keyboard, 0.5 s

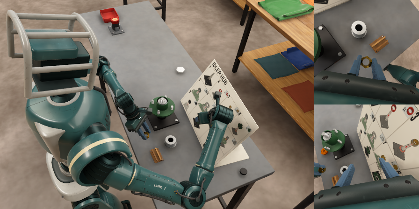R 227 922 696, -8 83 55, 99 0 15, 72. L -36 1041 691, 42 88 -22, -45 0 -89, 29. Base. Camera 1108, 1 77 64, 100 -1 0

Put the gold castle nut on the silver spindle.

L> d19 r81 w85 q6 j1 x29
